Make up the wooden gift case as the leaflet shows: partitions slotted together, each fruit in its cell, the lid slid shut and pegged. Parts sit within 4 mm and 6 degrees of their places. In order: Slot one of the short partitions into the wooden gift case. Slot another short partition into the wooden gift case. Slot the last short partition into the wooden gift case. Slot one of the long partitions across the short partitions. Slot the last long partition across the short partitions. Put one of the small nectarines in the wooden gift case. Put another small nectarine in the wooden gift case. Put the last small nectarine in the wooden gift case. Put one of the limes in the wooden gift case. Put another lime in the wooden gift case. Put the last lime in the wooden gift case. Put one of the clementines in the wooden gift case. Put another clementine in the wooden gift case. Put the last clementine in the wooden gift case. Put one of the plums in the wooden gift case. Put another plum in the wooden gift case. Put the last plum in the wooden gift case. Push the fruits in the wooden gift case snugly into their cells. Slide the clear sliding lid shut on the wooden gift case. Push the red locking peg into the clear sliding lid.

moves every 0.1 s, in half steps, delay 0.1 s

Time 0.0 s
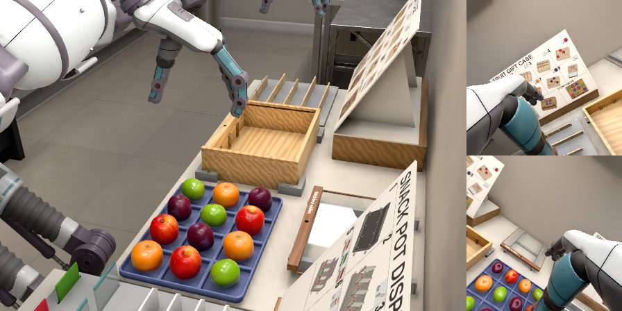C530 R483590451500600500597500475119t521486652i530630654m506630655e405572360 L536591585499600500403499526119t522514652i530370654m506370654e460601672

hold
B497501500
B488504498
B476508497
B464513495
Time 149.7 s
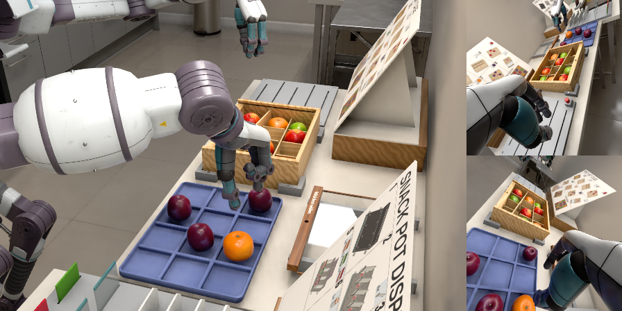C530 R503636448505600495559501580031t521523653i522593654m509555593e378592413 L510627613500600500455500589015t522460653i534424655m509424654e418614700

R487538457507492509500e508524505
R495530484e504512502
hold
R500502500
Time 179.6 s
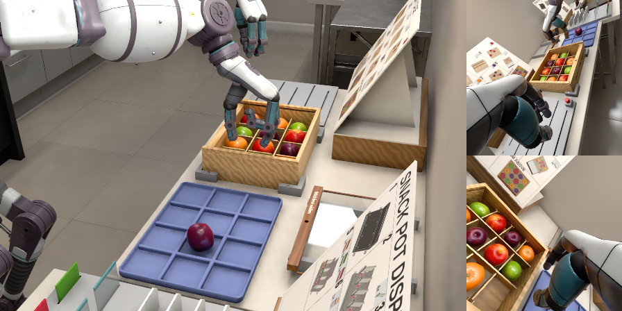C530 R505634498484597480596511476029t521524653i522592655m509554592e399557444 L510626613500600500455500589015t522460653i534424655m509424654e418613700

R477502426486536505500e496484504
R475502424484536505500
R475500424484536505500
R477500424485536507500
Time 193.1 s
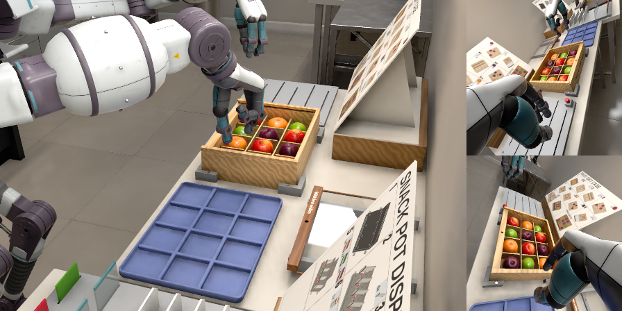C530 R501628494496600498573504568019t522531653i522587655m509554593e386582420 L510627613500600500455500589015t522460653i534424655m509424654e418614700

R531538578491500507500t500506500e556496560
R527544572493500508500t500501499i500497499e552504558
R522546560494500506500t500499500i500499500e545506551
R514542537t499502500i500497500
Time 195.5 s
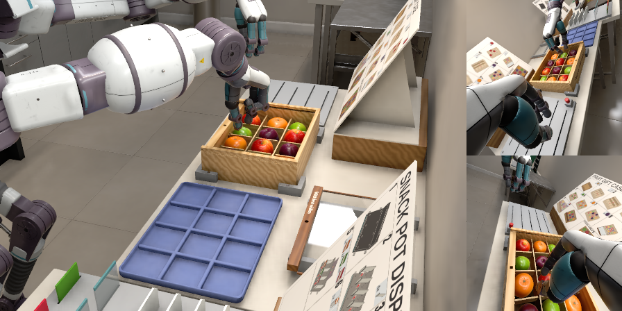C530 R503637527492599512573497569003t521541653i524575655m509555593e399588434 L510627613500600500455500589015t522460653i534424655m509424654e418613700

R485522549524500498500
R492530528514500499500
R497524512
hold
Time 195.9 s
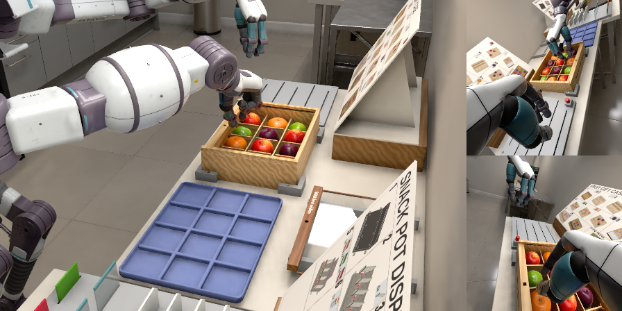C530 R500641537493596526573486567003t521541653i524575655m509555593e398597432 L510627613500600500455500589015t522460653i534424655m509424654e418613700

hold
hold
R496516506
R493534510
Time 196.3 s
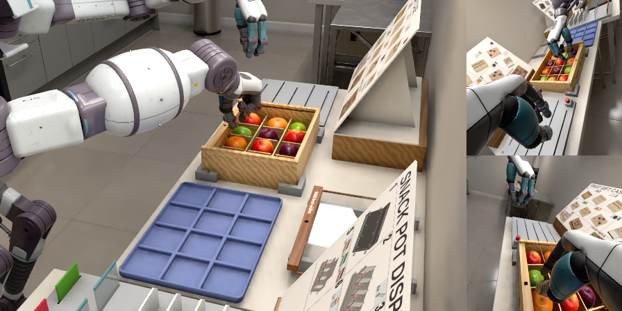C530 R500642537494596527573486567003t521541653i524575655m509555593e398598432 L510627613500600500455500589015t522460653i534424655m509424654e418613700

R493536510
R498526504500502500500e500504500
R500512498
R503500492
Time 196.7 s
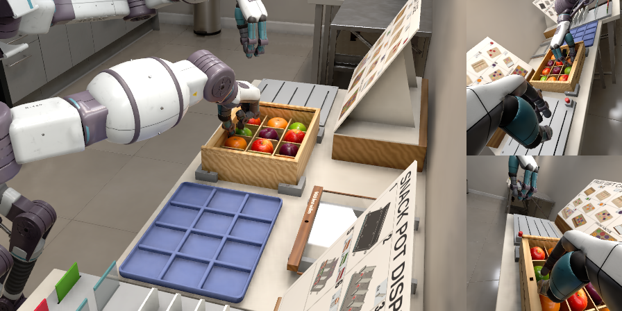C530 R499648539494596527573486567002t522543653i524575655m509555593e398601432 L510627613500600500455500589015t522460653i534424655m509424654e418613700

R503486490
R504468494500498500500t499498500
R506448504500492500500t499499500
R507444517500484500500
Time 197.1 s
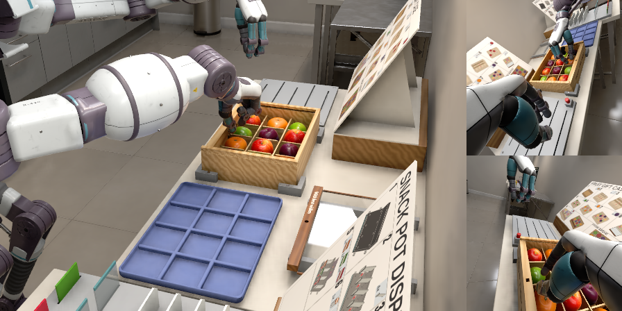C530 R500644537493596527573486567003t522541653i524575655m509555593e398599432 L510627613500600500455500589015t522460653i534424655m509424654e418613700

R510468531500474500500e533500540
R509500539500470500500e535516546
R506524532500478500500e526522536
R503530518500490500500
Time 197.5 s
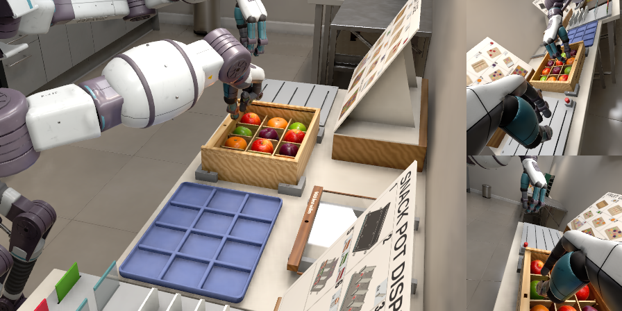C530 R502639544489596525559486579004t521541653i524575655m509555593e404600439 L510627613500600500455500589015t522460653i534424655m509424654e418613700

R499520508
R500506502
R500500500500500500500
hold
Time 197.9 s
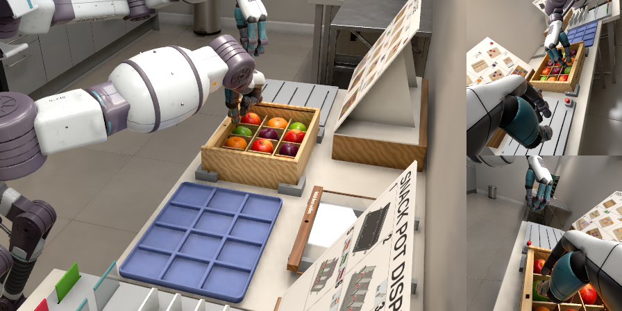C530 R502642545489596525557486581004t521541653i524575655m509555593e405602441 L510627613500600500455500589015t522460653i534424655m509424654e418613700

R500504500
R496518502
R492532505
R494532506
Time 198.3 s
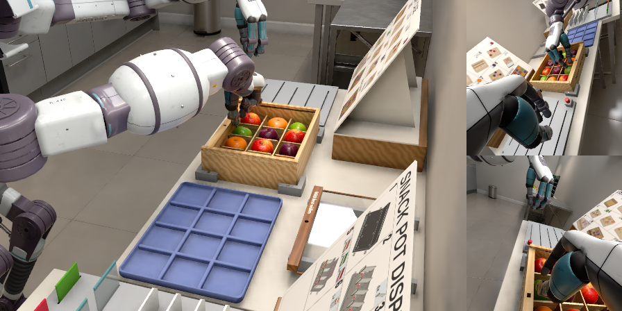C530 R501645545488596525557486581004t521541653i524575655m509555593e405603441 L510627613500600500455500589015t522460653i534424655m509424654e418613700

R500522506
R504512504
R508504505
R508488501
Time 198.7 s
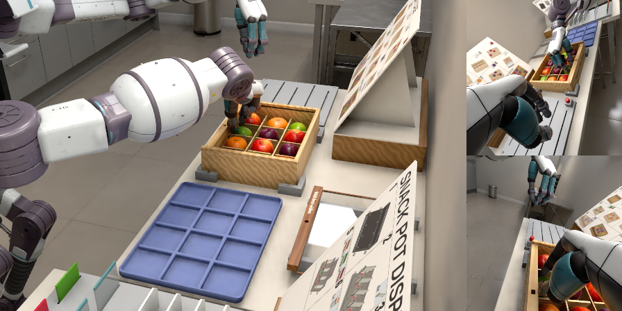C530 R501649547488596525557486581004t521541653i524575655m509555593e405606442 L510627613500600500455500589015t522460653i534424655m509424654e418613700

R504470498e502478500
R504448498500498496500e504468500
R504434502503492492500e504472502
R505452512503482486500
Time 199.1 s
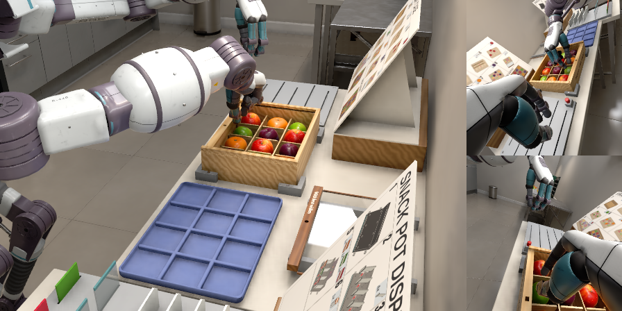C530 R502641546490596525556485582004t521541653i524575655m509555593e406603442 L510627613500600500455500589015t522460653i534424655m509424654e418613700

R505480522503474482500
R504498528505472478500
R504500530505472478500
R502502528505472478500
